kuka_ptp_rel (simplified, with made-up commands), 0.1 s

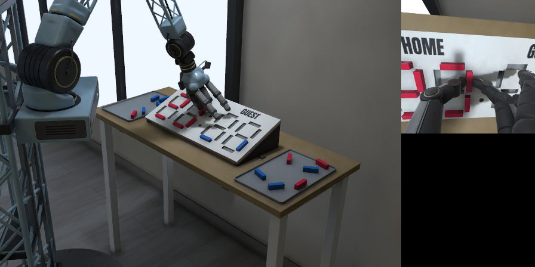R joints -53 35 -19 126 79 5 16, 557 349 102, 32 13 -94, 56 -82 8, 10, tips 0 -15 176, 30 111 167, 0 18 178, -30 114 166. Torso joints 523. Base. Camera 331 -1405 822, 11 90 -43, 99 -12 1

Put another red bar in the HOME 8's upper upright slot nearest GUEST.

PTP_REL {A1 4.36, A2 -0.65, A3 4.83, A4 0.41, A5 3.00, A6 -2.46, A7 -4.29}
GRIP(0.0)
